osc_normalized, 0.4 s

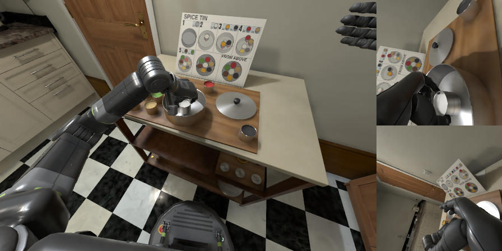R 444 -278 381, -8 99 11, 96 10 -27, 96, tips 15 -12 123, 21 106 124, 4 106 125, -13 107 122, -28 104 102. L 535 78 62, 32 18 -93, -48 88 0, 32, tips 15 -13 124, 15 -76 125, 6 -45 62, -10 -43 56, -22 -42 50. Camera 139 9 430, 60 9 -79, 12 -99 -2

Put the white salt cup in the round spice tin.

[0.000, 0.000, 0.000, 0.000, 0.000, 0.000, -1.00, 0.000, 0.000, 0.000, 0.000, 0.000, 0.000, 0.000, 0.000, 0.000, 0.000, 0.000, 0.000, 0.000, 0.000, 0.000, 0.004, 0.007, -0.012, 0.000, 0.000, 0.000, 0.65, 0.000, 0.000, 0.000, 0.000, 0.000, 0.000, 0.000, 0.000, 0.000, 0.000, 0.000, 0.000, 0.000, 0.000, 0.000]
